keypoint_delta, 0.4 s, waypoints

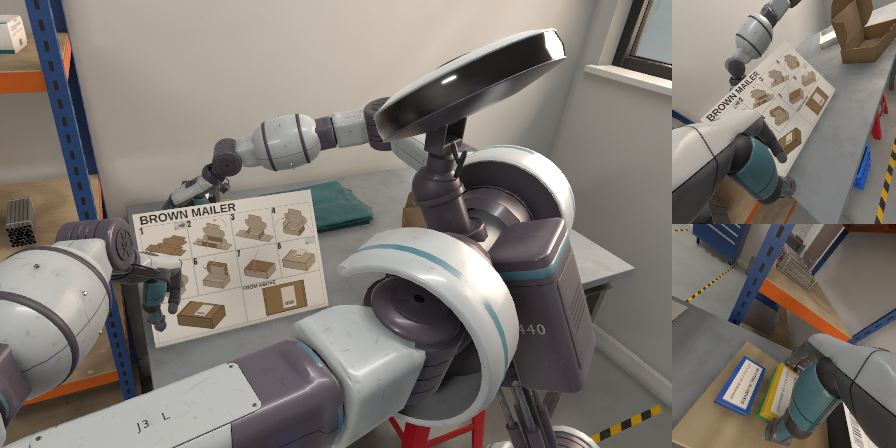R -386 738 1207, -3 99 10, -100 -2 -9, 85, tips 21 5 154, 30 110 155, 6 111 155. L -290 625 697, 1 100 -1, -15 -1 -99, 13, tips 22 -34 153, 23 -82 155, 9 -54 93. Base. Camera 800, 3 51 86, 100 -6 0

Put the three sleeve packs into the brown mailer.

R509505442481501505512500492t500518500i500489500m500494500 L500500500501500504499500496t500500500i500500500m500500500 B499500500
